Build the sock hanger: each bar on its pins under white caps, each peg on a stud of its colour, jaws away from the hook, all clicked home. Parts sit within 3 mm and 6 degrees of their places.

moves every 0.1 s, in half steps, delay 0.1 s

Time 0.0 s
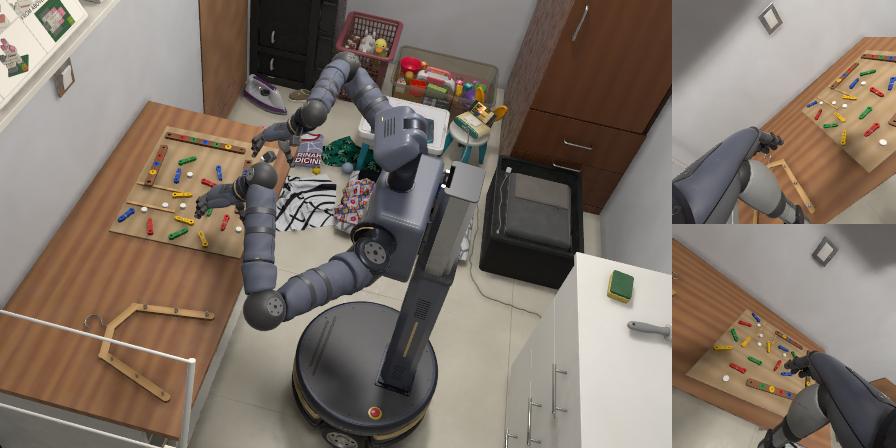C548 R492835610500600501405499530096t515488623i521606624m504606625r487607622l472604602e541798678 L464823539500600500595500470096t515512623i521394624m504394625r487393622l472396602e496807457

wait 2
Ri501500500r500489501l500498501
Ri502500500m501500500r500458494l502476507
Rm502500500r502437467l506446496
Rm502500500r503449447l507439468
Ri501500500r502476456l505461455
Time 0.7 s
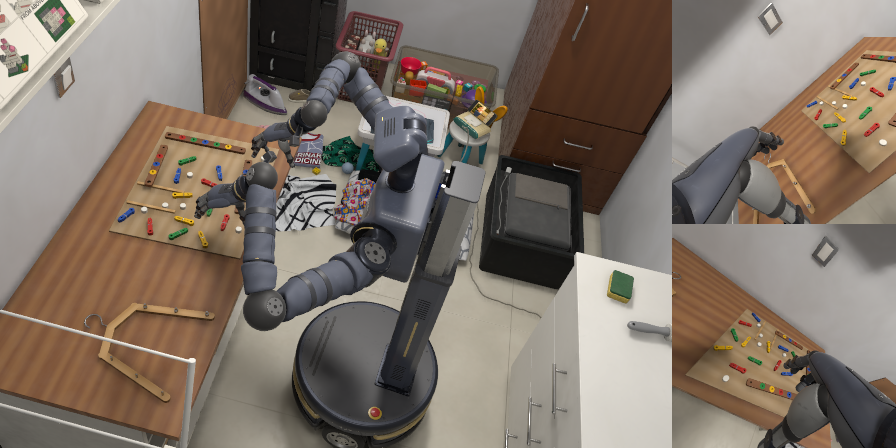C548 R492835610500600501405499530096t515488623i523605624m505606625r488551603l476563606e541798678 L464823539500600500595500470096t515512623i521394624m504394625r487393622l472396602e496807457

Rr501496479l501489465
Rl500501483
Rr500500498
R500496500r500501496l501500497 L500496500
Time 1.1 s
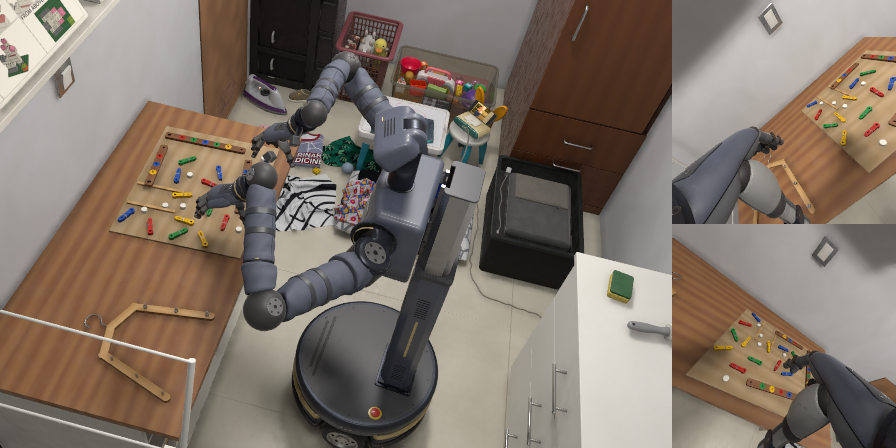C548 R492835610500600501405499530096t515488623i524605624m506606625r490539570l478539562e541798678 L464823539500600500595500470096t515512623i521394624m504394625r487393622l472396602e496807457

R500486500e500486500 L500486500e500486500
R500474500r500500498e500472500 L500474500e500472500
R502462501r500500499e500462500 L502462501e500462500
R502454501e500458500 L502454501e499458502
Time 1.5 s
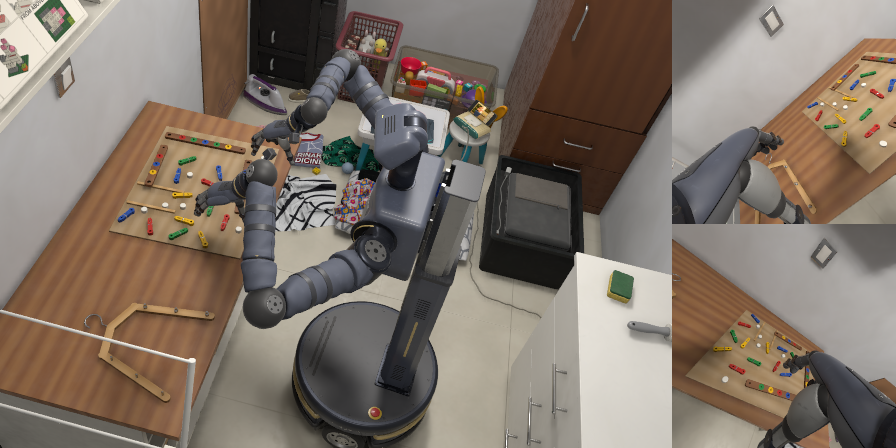C548 R491831610500600501405499530096t515488623i524605624m506606625r490540567l479539560e541792678 L464818539500600500595500470096t515512623i521394624m504394625r487393622l472396602e495802458

R500448500e501454498 L500448500e499454502
R500454500e501456498 L500454500e499456502
R500460500e500460500 L500460500e500460500
R500460500e500460500 L500460500e500460500
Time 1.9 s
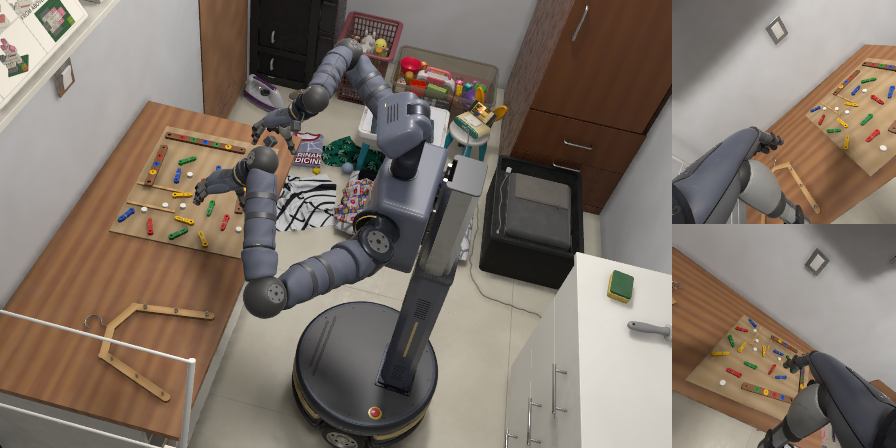C548 R492820610500600501405499530096t515488623i524605624m506606625r490540566l479539560e541782678 L464808539500600500595500470096t515512623i521394624m504394625r487393622l472396602e495792458

R500458500e500460500 L500458500e500460500
R500458500e500460500 L500458500e500460500
R500460500e500460500 L500460500e500460500
R500462500e500460500 L502462501e501460498
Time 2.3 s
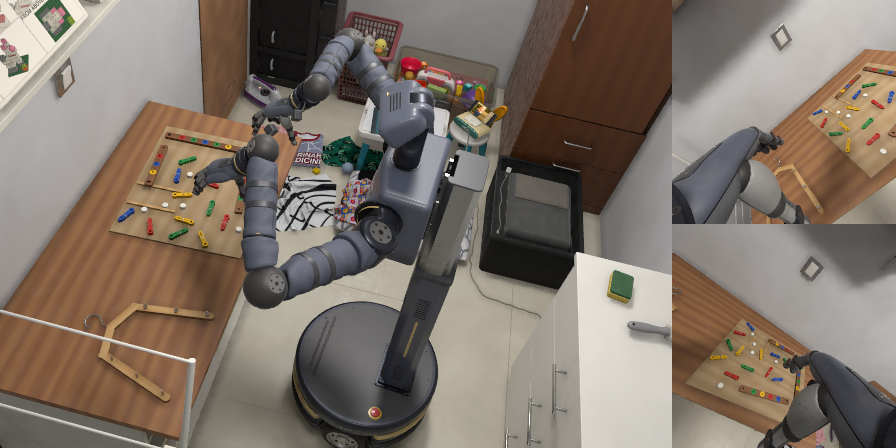C548 R492811610500600501405499530096t515488623i524605624m506606625r490540566l479539560e541773678 L464799539500600500595500470096t515512623i521394624m504394625r487393622l472396602e495783458

R500460500e500460500 L502460501e500460500
R500462500e500462500 L501462498e501462498
R500464500e500462500 L500462500e501462498
R501462498e500462500 L500462500e500462500
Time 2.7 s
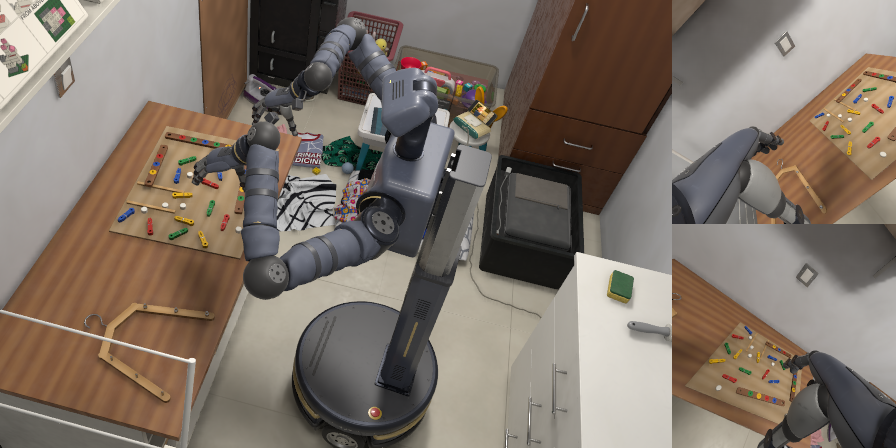C548 R491802610500600501405499530096t515488623i524605624m506606625r490540566l479539560e541765678 L464790539500600500595500470096t515512623i521394624m504394625r487393622l472396602e495775458

R500464500e500464500 L500466500e500464500
R500476500e497470501 L500476500e501470496
R502490501e497482501 L500488500e501482496
hold
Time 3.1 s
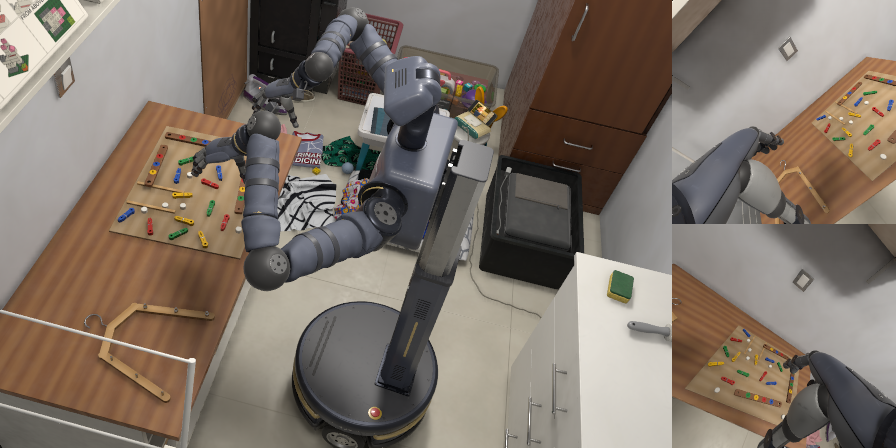C548 R492796609500600501405499530096t515488623i524605624m506606625r490540566l479539560e541758678 L464784539500600500595500470096t515512623i521394624m504394625r487393622l472396602e496768457

R500500500
hold
hold
hold
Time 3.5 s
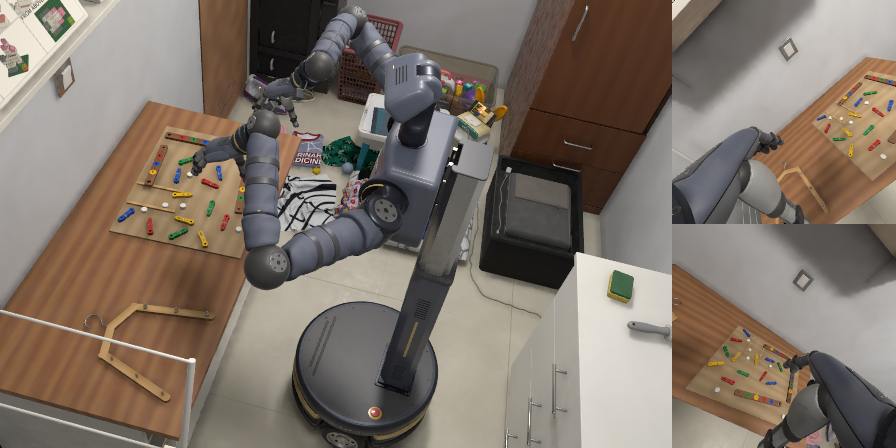C548 R492796610500600501405499530096t515488623i524605624m506606625r490540566l479539560e541759678 L464784539500600500595500470096t515512623i521394624m504394625r487393622l472396602e496768457

B500500505
B500500514
B500500527
L499500496 B500500539
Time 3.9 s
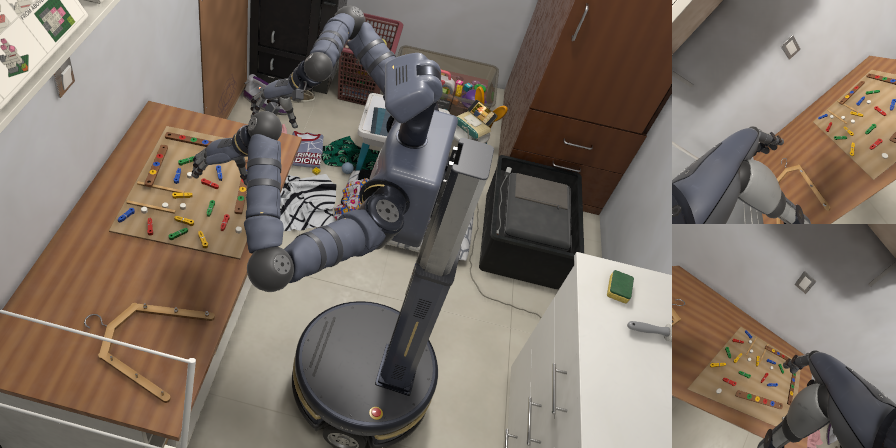C548 R489796604500600501403499525096t515488623i524605624m506606625r490540566l479539560e536759676 L465784532500600500597500475096t515512623i521394624m504394625r487393622l472396602e500768454

R499498496 B500500550
L502500494 B500500558
B500500565
R501500498 B500500570
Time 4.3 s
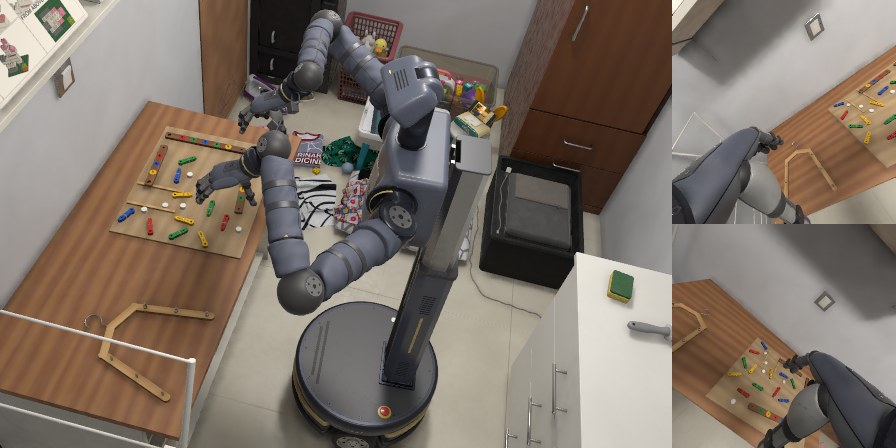C548 R483796587500600501400499509096t515488623i524605624m506606625r490540566l479539560e517758665 L471784512500600500600500491096t515512623i521394624m504394625r487393622l472396602e520768439

B500500574
B500500576
B500500576
B500500574
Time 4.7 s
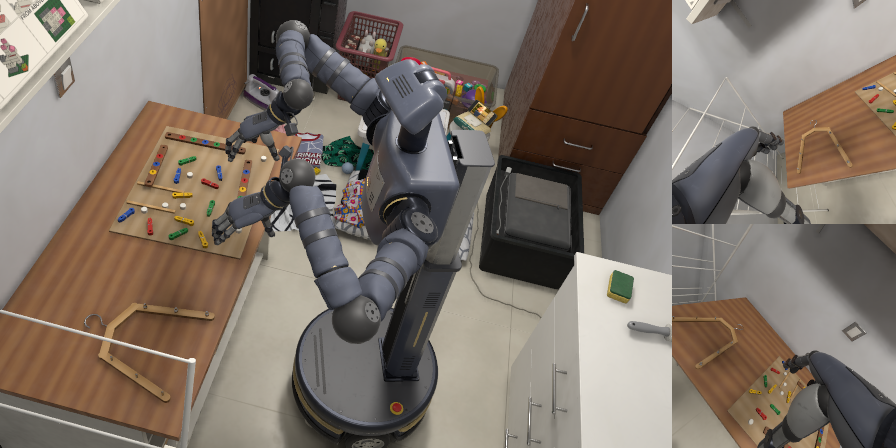C548 R479796562499600501401499486096t515488623i524605624m506606625r490540566l479539560e494758645 L485784486500600500599500514096t515512623i521394624m504394625r487393622l472396602e549768427

B500500569
B500500563
B500500555
B500500546
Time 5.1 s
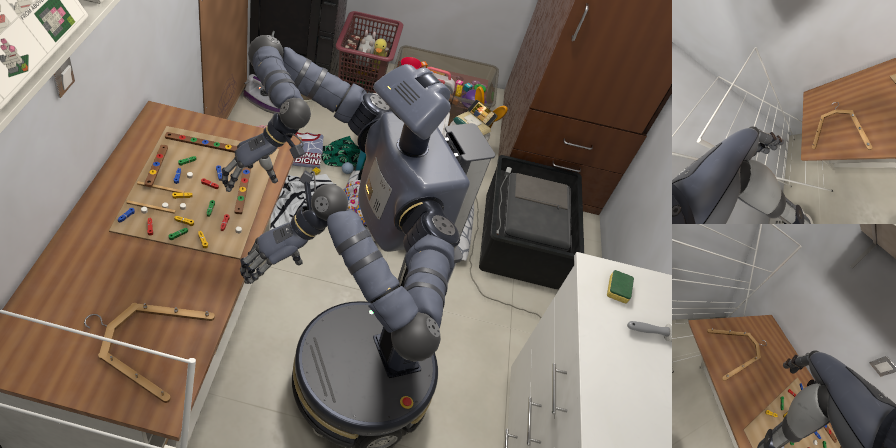C548 R481796540499600501406499467096t515488623i524605624m506606625r490540566l479539560e479758625 L502784467500600500594500533096t515512623i521394624m504394625r487393622l472396602e576768421

B500500535
R499500504 B500500524
L497498503 B500500512
R499500504 L496498505 B504500507
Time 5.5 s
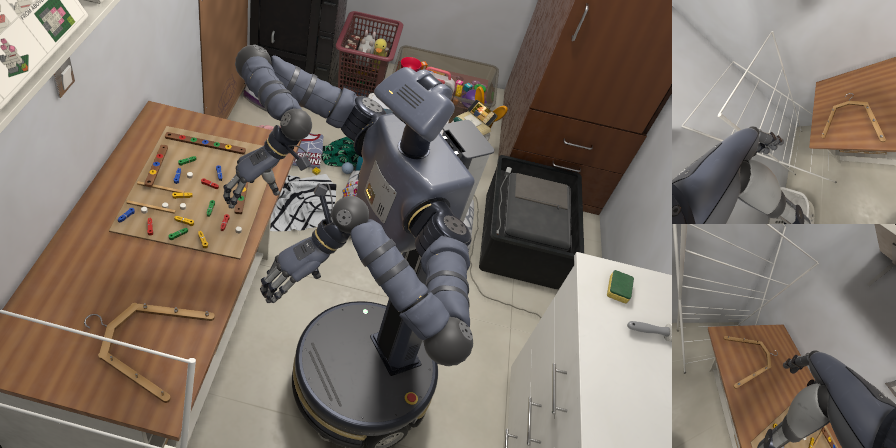C548 R483796532499600501408499460096t515488623i524605624m506606625r490540566l479539560e474758616 L509784460500600500591500541096t515512623i521394624m504394625r487393622l472396602e586768420

B515500512
B530501524
L493506491 B543501535
B552502542
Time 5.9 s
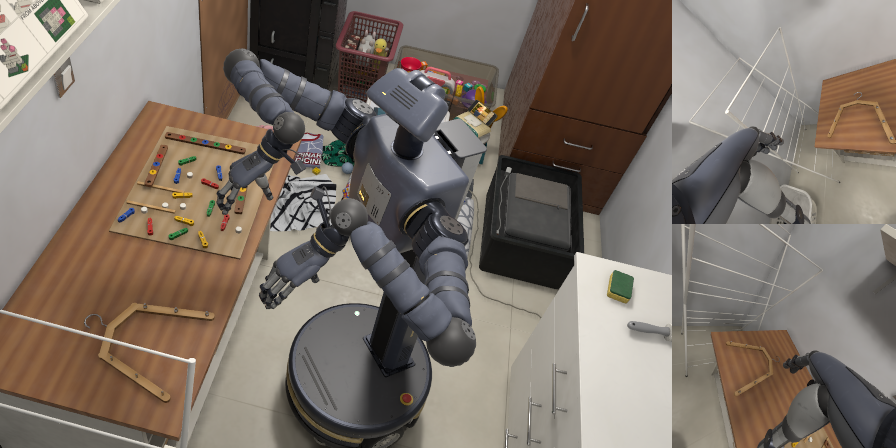C548 R475796521499600500411499454096t515488623i524605624m506606625r490540566l479539560e460759603 L506783451500600500588501547096t515512623i521394624m504394625r487393622l472396602e585768415

B557502547
B558503549
B555502546
B548502539
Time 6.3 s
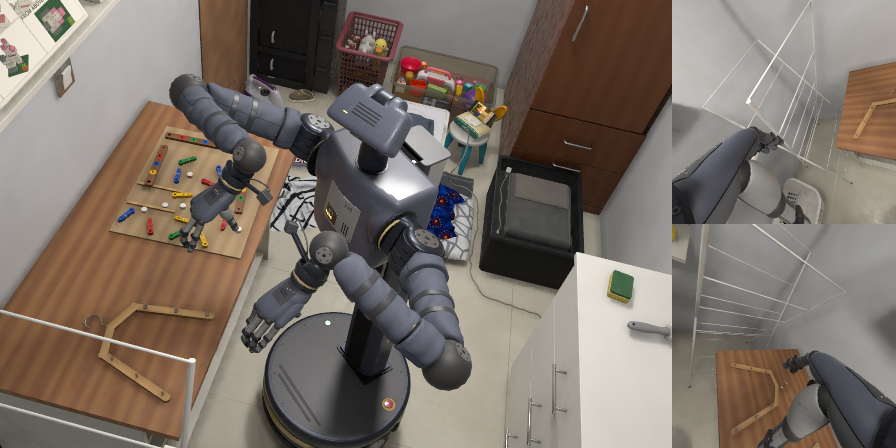C548 R458796491499600500419500441096t515488623i524605624m506606625r490540566l479539560e433759572 L499784427500600500581500559096t515512623i521394624m504394625r487393622l472396602e584768405

R504498501 B537501530
B524501520
B510500508
R507494511 L507494511
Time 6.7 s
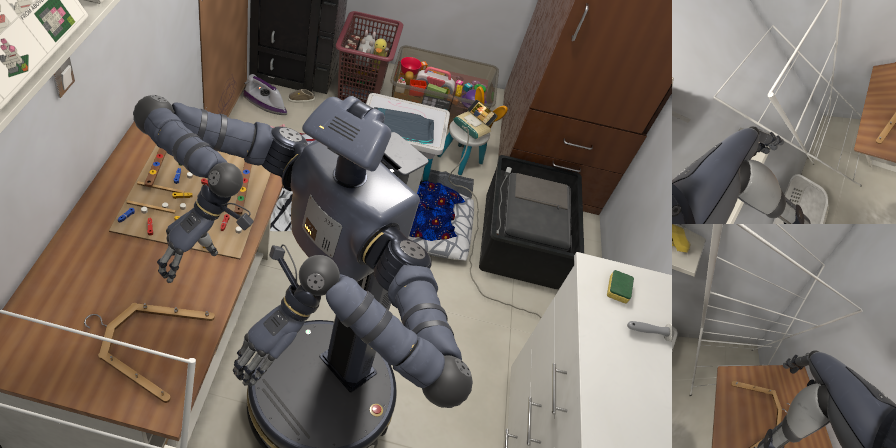C548 R452797477499600501423500436096t515488623i524605624m506606625r490540566l479539560e422759557 L497784415500600501577499564096t515512623i521394624m504394625r487393622l472396602e584768400

hold
hold
hold
hold
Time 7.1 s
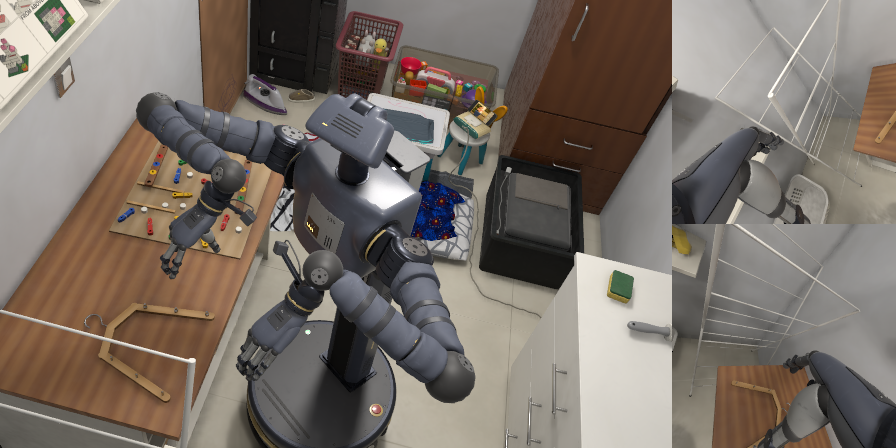C548 R453796479499600500423499436096t515488623i524605624m506606625r490540566l479539560e422758558 L498784417500600500577500564096t515512623i521394624m504394625r487393622l472396602e583768400

hold
hold
hold
hold
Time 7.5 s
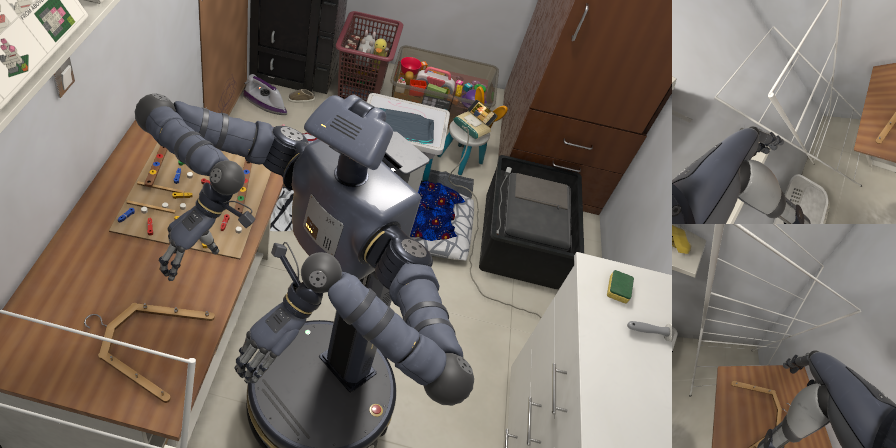C548 R453796479499600500423499436096t515488623i524605624m506606625r490540566l479539560e422758557 L498784417500600500577500564096t515512623i521394624m504394625r487393622l472396602e583768400

hold
L498502499
L497504501500502500500
L496508505499506497500
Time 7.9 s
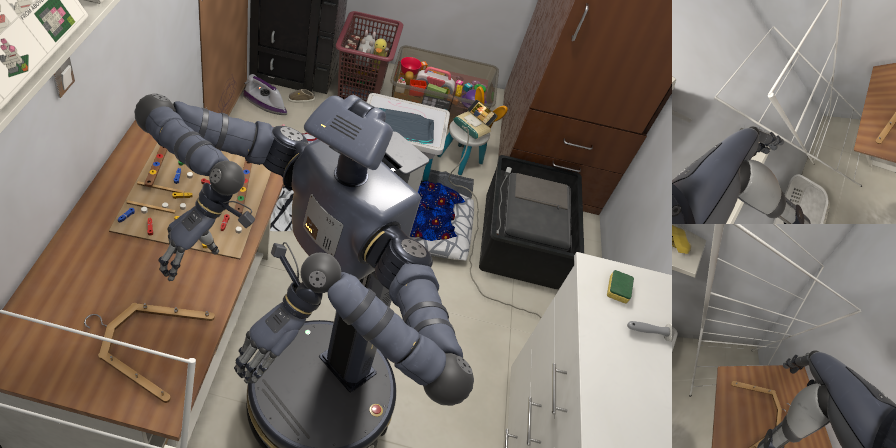C548 R453796478499600500423499436096t515488623i524605624m506606625r490540566l479539560e422759557 L498784417500600500577500564096t515512623i521394624m504394625r487393622l472396602e583768400

L494512506499508497500
L489518507499510496500e485516495
L487524508498512495500e481520493
L486530510498514495500e478518497
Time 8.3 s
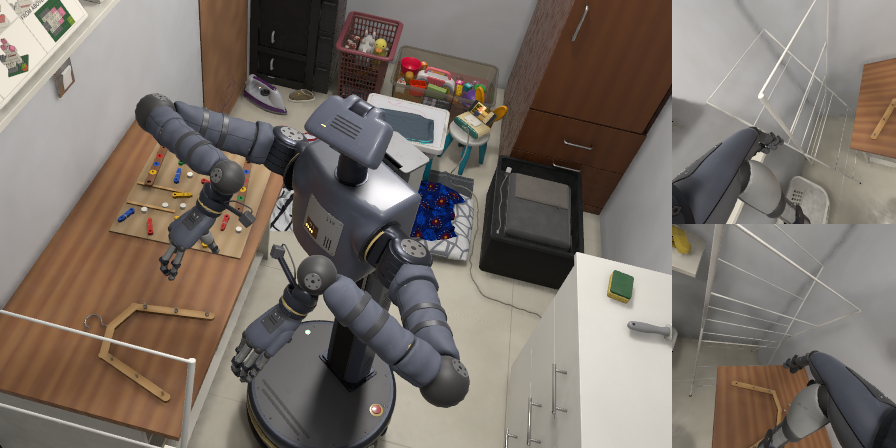C548 R453796479499600500423499436096t515488623i524605624m506606625r490540566l479539560e422759557 L496788419503600499582498557096t515512623i521394624m504394625r487393622l472396602e580771399

L485532514498516493500e481522493
L483536517498520493500e477526494
L480540521498522493500e475532493
L479546522500524494500e474536495
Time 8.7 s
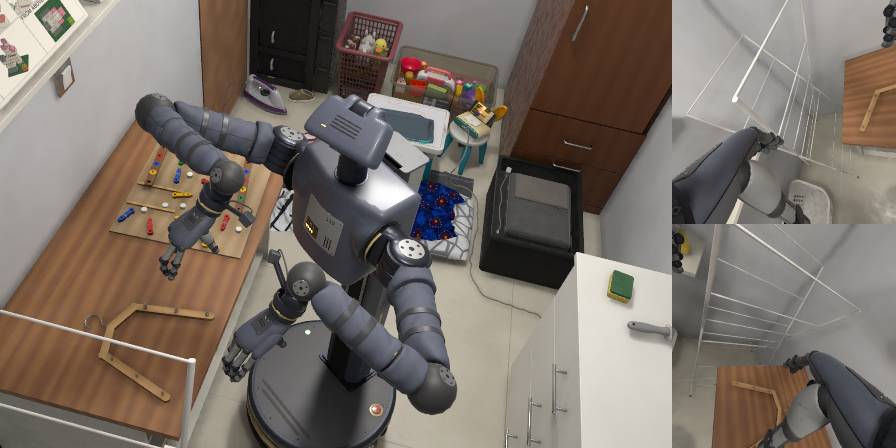C548 R453796479499600500423499436096t515488623i524605624m506606625r490540566l479539560e422758557 L492796422508600497589494545096t515512623i521394624m504394625r487393622l472396602e575777397

L479550524500526494500e472542496
L480552527499528496500e471548498
Re500500500 L481554531501530496500e475552500
L482558534501530496500e474560502
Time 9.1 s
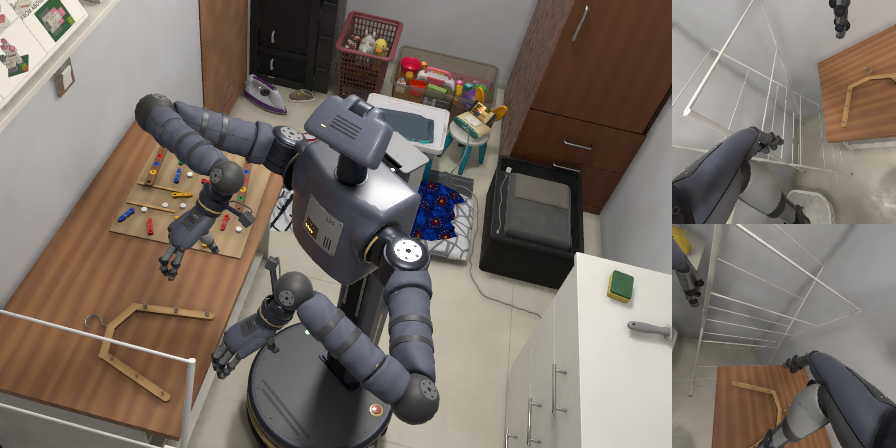C548 R453796479499600500423499436096t515488623i524605624m506606625r490540566l479539560e422758557 L488808428512599495596490525096t515512623i521394624m504394625r487393622l472396602e569787397

L483560536503530497500e475566504
L484562539504532499500e482568509
L487562542504532501500e483572513
L491562545506532502500e485578518
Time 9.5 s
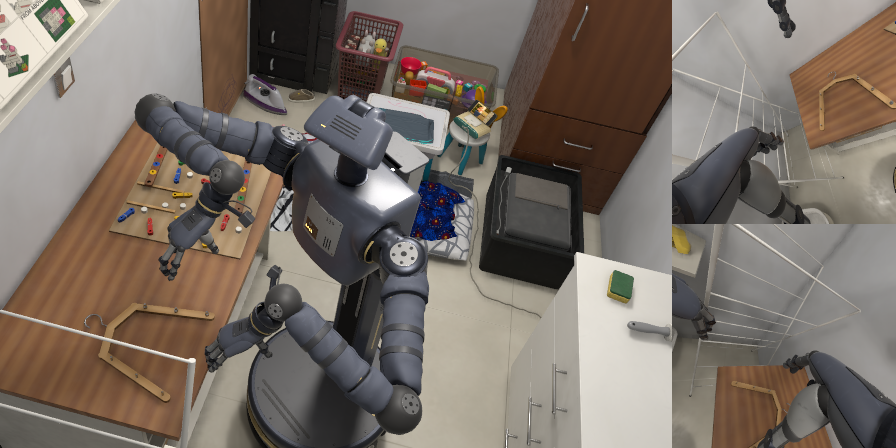C548 R453796478499600500423499436096t515488623i524605624m506606625r490540566l479539560e422758557 L484821436511599494599489501096t515512623i521394624m504394625r487393622l472396602e564802398

L492562546508530503500e488582523
L494560549507530505500e495584528
L497560550508528507500e501588534
L500558549510526508500e507588541
